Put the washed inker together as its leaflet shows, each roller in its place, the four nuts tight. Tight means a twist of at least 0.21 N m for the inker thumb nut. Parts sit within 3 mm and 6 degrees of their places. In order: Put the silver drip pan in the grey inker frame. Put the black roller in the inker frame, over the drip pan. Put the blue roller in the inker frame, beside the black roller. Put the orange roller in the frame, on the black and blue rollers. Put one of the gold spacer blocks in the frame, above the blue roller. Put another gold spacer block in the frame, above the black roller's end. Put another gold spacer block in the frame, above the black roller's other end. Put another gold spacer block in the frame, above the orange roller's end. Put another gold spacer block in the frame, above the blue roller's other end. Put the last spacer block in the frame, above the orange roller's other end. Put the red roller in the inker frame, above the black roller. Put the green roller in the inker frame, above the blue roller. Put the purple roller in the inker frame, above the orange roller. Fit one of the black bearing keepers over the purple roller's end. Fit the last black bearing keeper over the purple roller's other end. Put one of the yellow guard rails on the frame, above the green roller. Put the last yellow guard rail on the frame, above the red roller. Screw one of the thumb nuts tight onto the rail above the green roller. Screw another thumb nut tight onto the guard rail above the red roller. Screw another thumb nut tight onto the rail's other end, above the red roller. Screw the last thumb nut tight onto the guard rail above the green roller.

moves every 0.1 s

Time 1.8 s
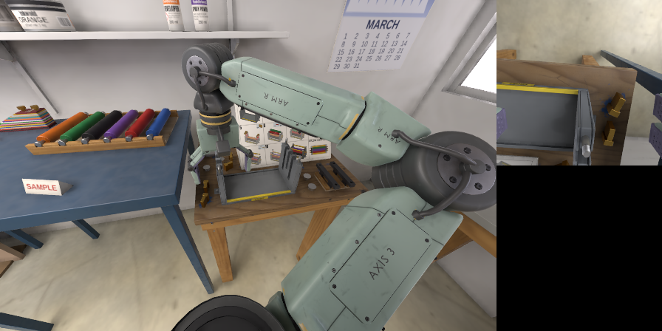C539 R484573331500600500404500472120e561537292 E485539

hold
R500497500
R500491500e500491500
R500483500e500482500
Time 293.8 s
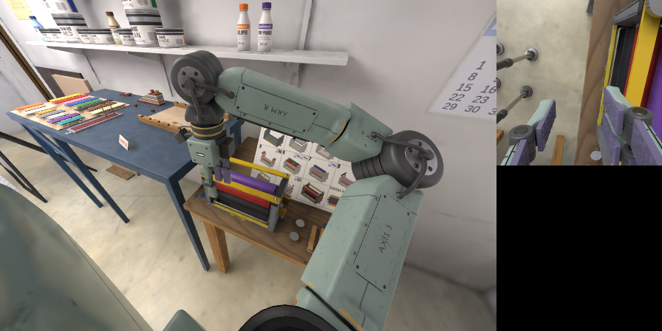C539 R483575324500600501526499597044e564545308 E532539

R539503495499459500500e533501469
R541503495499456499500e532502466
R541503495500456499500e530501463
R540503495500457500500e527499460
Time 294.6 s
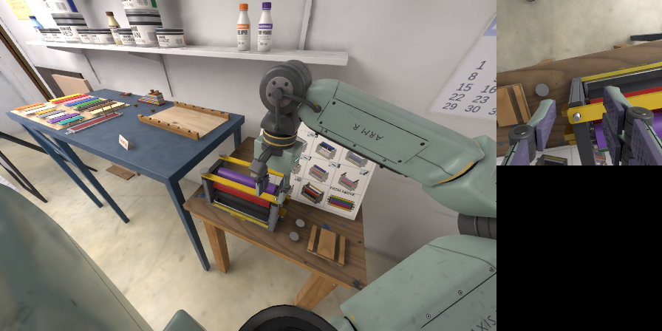C539 R515577321499600500420499560044e588546276 E532539

R540503494500457500500e514503461
R537505496500460500500e511501462
R531507496500466499500e507498466
R524516497500473499500e506503474
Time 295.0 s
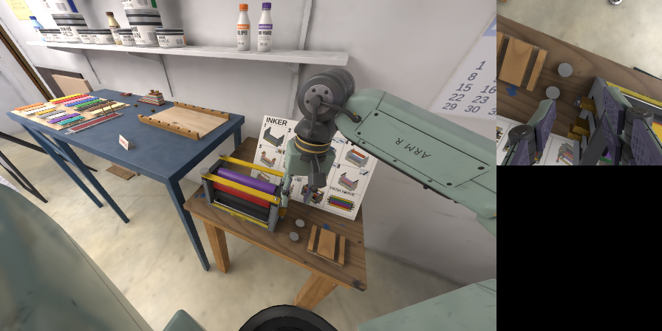C539 R532580318499600500400499501044e593547260 E532539

R517528498500481499500e505506480
R511543499500488499500e507514485
R508553499500492500500e509526491
R505556500500495500500e509530496
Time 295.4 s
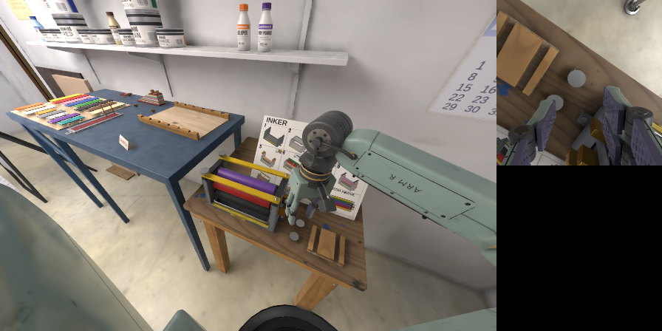C539 R537600318500600499401500484044e597554253 E532539

R503551500500497500500e507527498
R502537499501498500500e504520497
R501525499501498500500e503514497
R500513500
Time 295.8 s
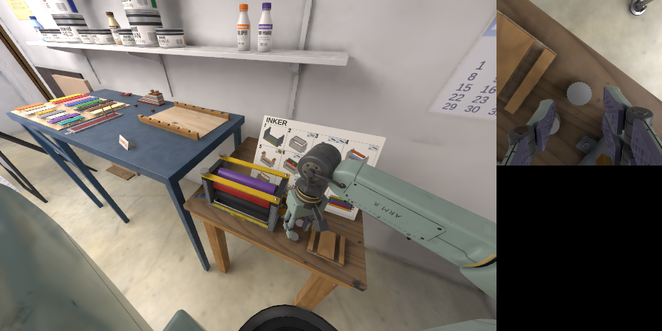C539 R537614318500600500402500481044e599563252 E532539

hold
R500500500
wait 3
R501500500
R501500501
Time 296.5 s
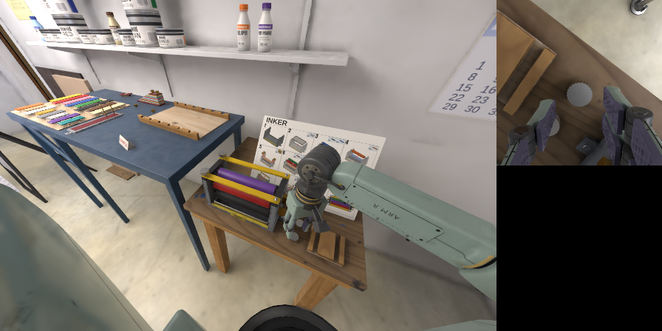C539 R538615318500600500402500481044e599564252 E532539

hold
R500500500
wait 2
R500506500
R500513499
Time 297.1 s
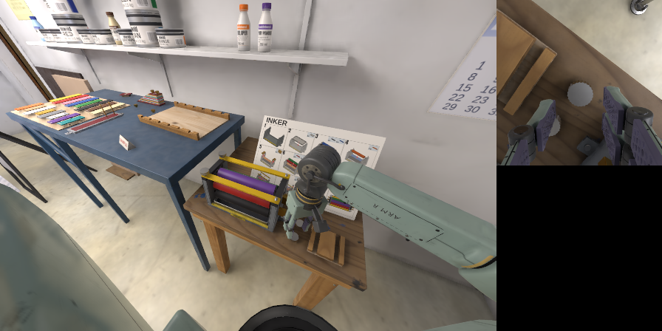C539 R538616318500600500402500481044e599564252 E532539

R499520498
R499522498
R500519499
R500514500
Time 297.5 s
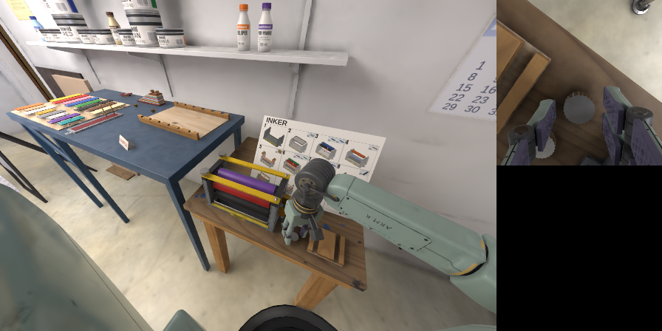C539 R538624317500600500402500481044e600569252 E532539

R500507500
hold
hold
R500500500
R500500500500501500460
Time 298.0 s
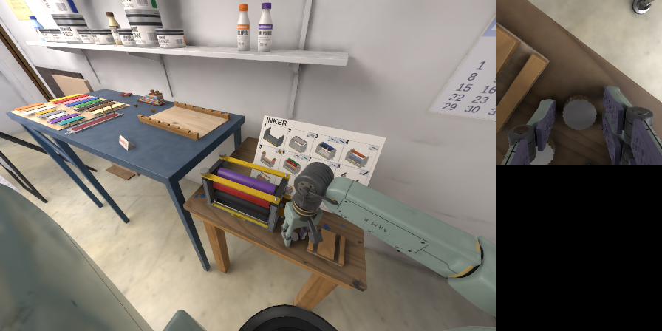C539 R538626317500600500402500481044e600570252 E532539

R500500500500501500460
R500500500500500500460
R500500500500500500464
hold
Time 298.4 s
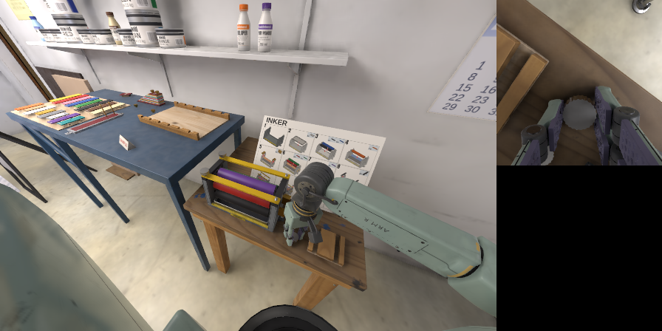C539 R538626317500600500402500481029e600570252 E532539

hold
R500498500
R500489500
R500478500500499500500
